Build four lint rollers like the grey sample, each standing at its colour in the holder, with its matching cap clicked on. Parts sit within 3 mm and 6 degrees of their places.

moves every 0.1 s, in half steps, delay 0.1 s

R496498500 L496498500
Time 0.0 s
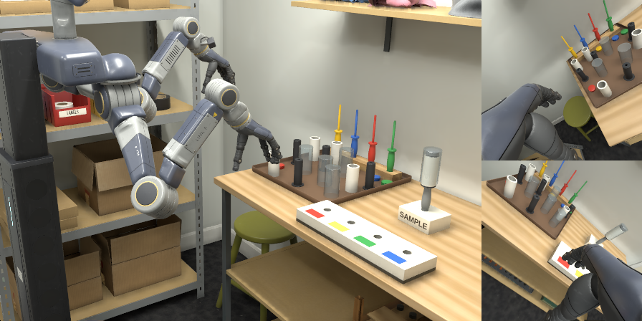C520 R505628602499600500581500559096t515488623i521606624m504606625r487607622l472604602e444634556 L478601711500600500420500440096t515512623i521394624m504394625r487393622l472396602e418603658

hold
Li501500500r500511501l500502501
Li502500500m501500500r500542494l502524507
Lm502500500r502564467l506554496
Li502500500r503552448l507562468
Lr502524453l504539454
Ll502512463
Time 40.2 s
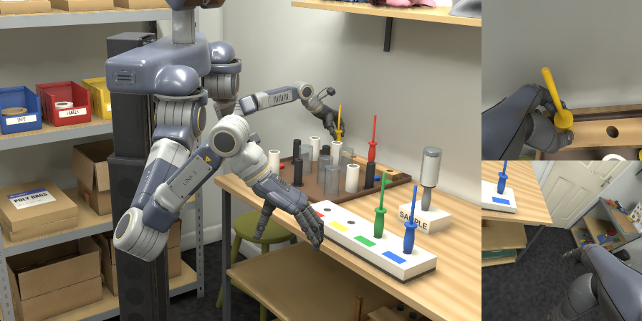C520 R519628494500600500598500480096t515488623i521606624m504606625r487607622l472604602e444634508 L592659764533591474438500422021t515472625i524435626m506437626r490460566l479461559e486625729

L498506500t500500499i500506500m500500499
Lt500494498i500502499m500503498
Lt501483495i499506498m500507497r500500498l500499498
Lt502474491i498509496m500512495r500500497l501500497
Lt502473490i498512495m499513494l501500497
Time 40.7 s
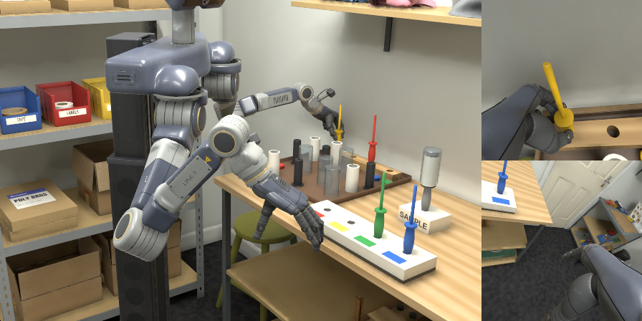C520 R519628494500600500598500480096t515488623i521606624m504606625r487607622l472604602e444634508 L592659764533591474438500422017t516470624i524438626m506438625r490460565l479461558e486626729

L498498498m499514494r500500497l501499497
L498480498t502475491r500500497l501500498
L498456498t502478493i498510497m500513495l500500498e497480512
L498426496t502482495i498508498m500511496r500500497l500500498e497466520
L495406488l500500498e500460522
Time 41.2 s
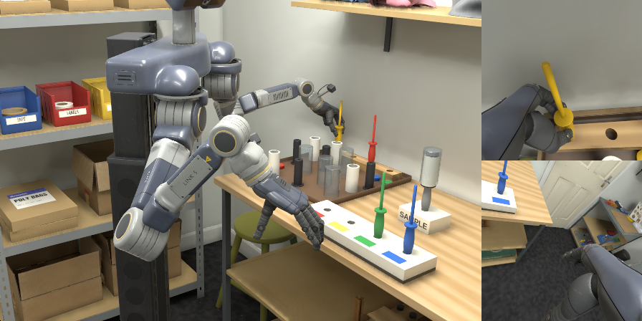C520 R519628494500600500598501480096t515488623i521606624m504606625r487607622l472604602e444634508 L592653764533591474438500422016t515469624i524438625m506438626r490460561l479461555e486624730

L494404466i498509497r500499497l500499498e497464518
L492414442500502500500t502481494i499510497m499512495l500499498
L490434422500506500500
L487454407500508500500t502478492i498511496m499512494r499499499l500499499e492494503
L487468401500508500500t502476491i498512496m500513494e494498500
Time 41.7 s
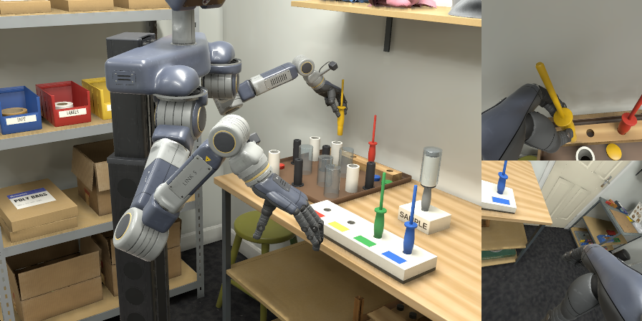C520 R519628494500600500598501480096t515488623i521606624m504606625r487607622l472604602e444634508 L591631750533591473436500423016t516470625i524438626m506439626r490459557l479459552e485616734

L487478397500508500500t502475490i498513495m500514493r500499499l500499499e498500500
L486486395500508502500r500499499
L486488395500508502500
L488494395498510500500e520506495
L488498395498510500500e522502496
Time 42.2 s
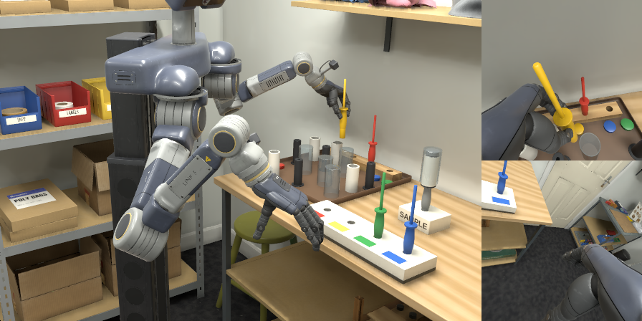C520 R519628494500600500598501480096t515488623i521606624m504606625r487607622l472604602e444634508 L587626721530591472431501428016t516469624i524439625m506439626r490458556l478458551e485617734

L486500395500508502500e530500496
L486500395500510502500e538500495
L488500395500510500500e544498495
L488500395500510500500e553496490
L486500395500510500500e561492486
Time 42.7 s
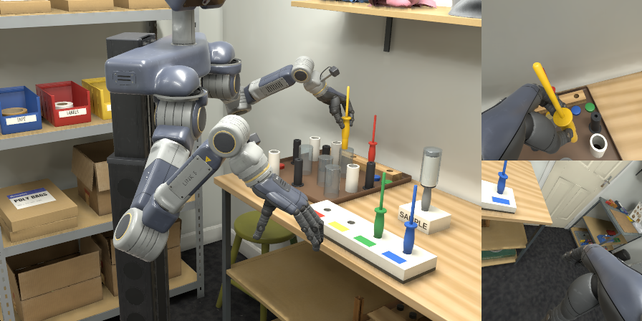C520 R519628494500600500598500480096t515488623i521606624m504606625r487607622l472604602e444634508 L584627688527591469424501435016t516469624i524439625m506439626r490458556l478458551e497617732

L486500395500510500500e569490481
L486504395500510502500e575492477
L489508397500510502500t501477492i498511496m499513494r500499499e578494468
L489512397500510500500t501482495i498508497m499511495e577494460
L487514397500508500500e579496450
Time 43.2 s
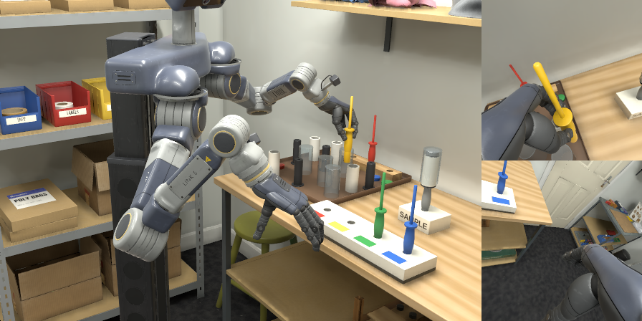C520 R519628494500600500598501480096t515488623i521606624m504606625r487607622l472604602e444634508 L581628662523592468419500441016t516469624i524439625m506439626r490458556l478458551e513616727

L487516397500508500500t501481494i498509497e578498442
L487520397500510500500t501482494e573500435
L487520399500510500500t501481494e567502429
L489520399500508500500t501482494e565502421
L489520399500508500500e558500416
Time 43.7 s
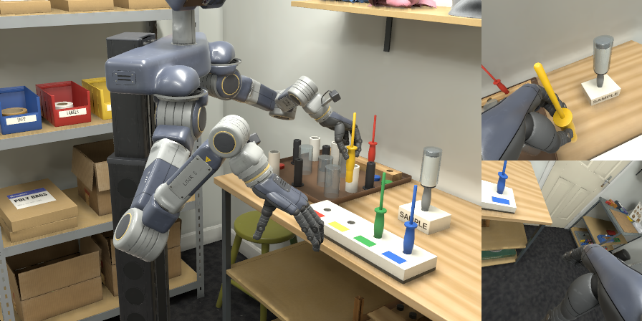C520 R519628494500600500598501480096t515488623i521606624m504606625r487607622l472604602e444634508 L578634633521592467414500448016t516470624i524438625m505439626r490457555l478458551e533615710

L487520399500508500500e550500412
L487520401500506500500e542500411
L487522407500506500500t501481494e532502413
L488526423500506500500t501478492i498511496m500512494e519504432
L492530444t501476492i498512496m500513494e509508451
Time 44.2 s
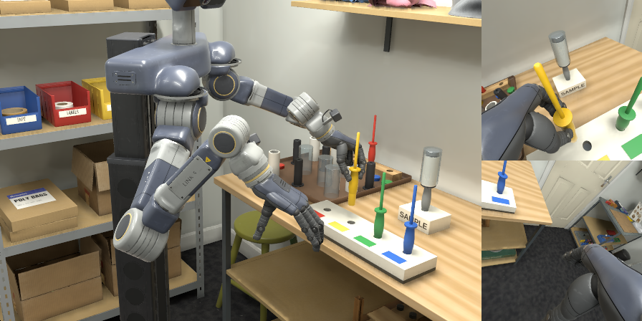C520 R519628494500600500598501480096t515488623i521606624m504606625r487607622l472604602e444634508 L575640605518592466411501454016t516470624i524438625m505439626r490457555l478458551e547615686

L494530472498502500500t502475491m500514493
L495524492t501478492i498511496m500513494
L498512500t501481494i498510497m500511495
Lt501482494i499509497
hold
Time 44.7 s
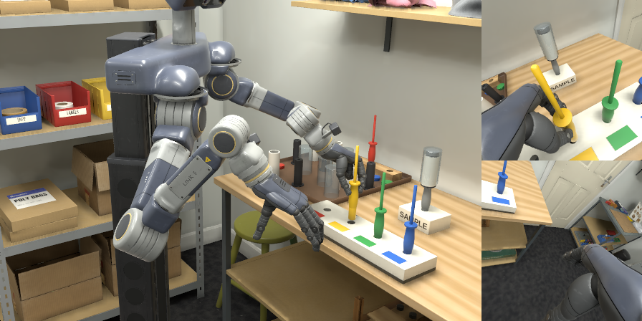C520 R519628494500600500598500480096t515488623i521606624m504606625r487607622l472604602e444634508 L574646599518592465411500455016t515470624i523438625m506439626r490457555l478458551e547618680

hold
hold
L500498504
L500500506
hold
hold
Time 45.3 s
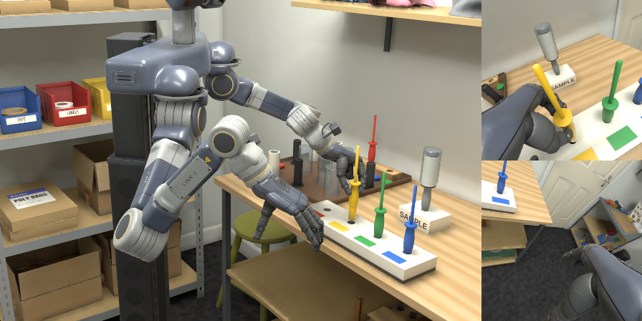C520 R519628494500600501598501480096t515488623i521606624m504606625r487607622l472604602e444634508 L574646599518592465411500455016t515470624i524439625m506439626r490457555l478458551e547618680

hold
L498506504502500500500
L498514506504500498500
L498518504
L498518502
L498524502
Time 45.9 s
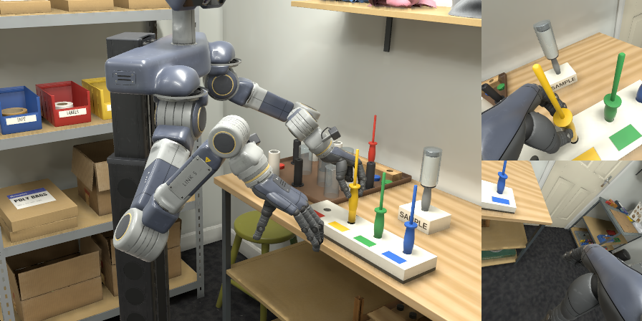C520 R519628494500600501598501480096t515488623i521606624m504606625r487607622l472604602e444634508 L574649600518593467411502455016t515470624i524439625m506439626r490457555l478458551e546619680

L498530502e496506504
L498528502
L498520504
L498512502
hold
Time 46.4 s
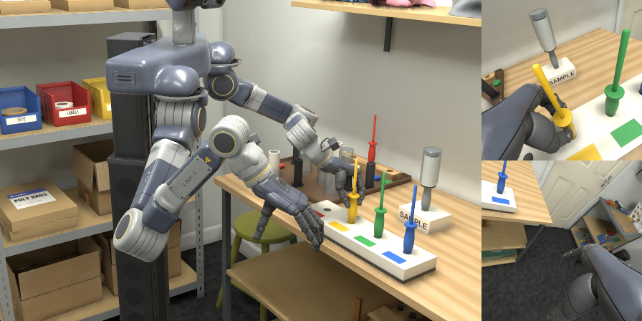C520 R519628494500600501598501480096t515488623i521606624m504606625r487607622l472604602e444634508 L574656600518593467411502455016t515470624i524439625m506439626r490457555l478458551e545621681

hold
hold
L498500502t501491498i499504499m500506498
Lt501500500i500501500m500501500
Lt500501500i500498500m500498500
Lt499502500i500497500m500497500
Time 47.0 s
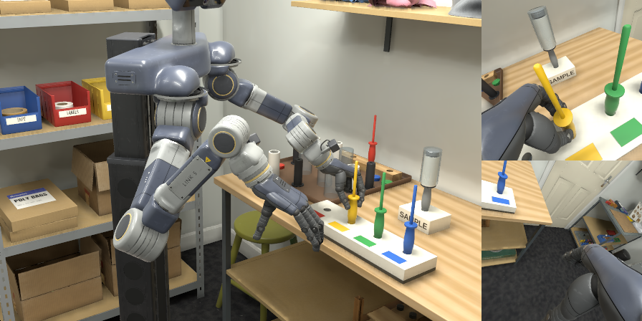C520 R519628494500600501598500480096t515488623i521606624m504606625r487607622l472604602e444634508 L574657599518593467411502455017t516471625i524438626m506439626r490457555l478458551e545622681

Lt499503500i500496500m500496500
L498498502t499507500i500492500m500491500r500501502l500501501
L498494502t500511500i500489500m500487500r500502506l501502505
L498488502t500508500r500501504l500501504
L498476502i499494500r500503504l501502504
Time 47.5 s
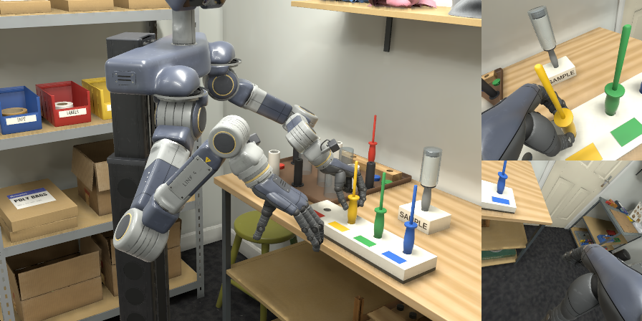C520 R519628494500600501598501480096t515488623i521606624m504606625r487607622l472604602e444634508 L574656600518593467411502455038t515480625i524427626m506427626r490459559l478460553e545622681

L498460502m500499499r500501505l500501504
L498434502l501501504e517470491
L498410502e525454486
L498398502r500500502l500500502e525450480
L500394504l500500501e525444482
